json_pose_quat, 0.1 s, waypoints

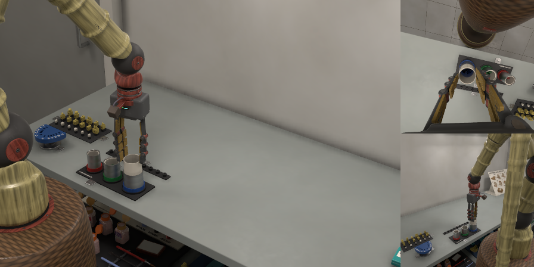R 376 -71 115, -1 1 -100, -23 97 1, 47. Base. Camera -763 -1096 1063, 71 50 -50, 58 -82 0
{"arm": {"position": [0.376, -0.071, 0.115], "rotation": [0.004, 0.118, -0.993, -0.003], "gripper": 0.047}, "base": [0.000, 0.000, 0.000]}

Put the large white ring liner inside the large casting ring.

{"arm": {"position": [0.376, -0.071, 0.107], "rotation": [0.005, 0.119, -0.993, -0.004], "gripper": 0.041}, "base": [0.001, 0.000, 0.000]}
